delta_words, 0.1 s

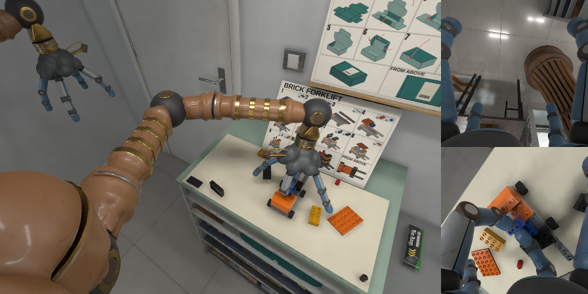R 172 661 421, -19 95 -24, 57 31 76, 10, tips 0 -15 162, 126 0 171, 0 15 163, -134 0 168. L -550 413 689, 0 100 0, 96 0 29, 195, tips 0 110 179, 110 0 179, 0 -110 179, -110 0 179. Base. Camera 748, -6 71 70, 100 9 0

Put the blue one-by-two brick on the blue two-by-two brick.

R down 3 close 10t500502498i500500500m500496497r500500500 L right 0 B500500500
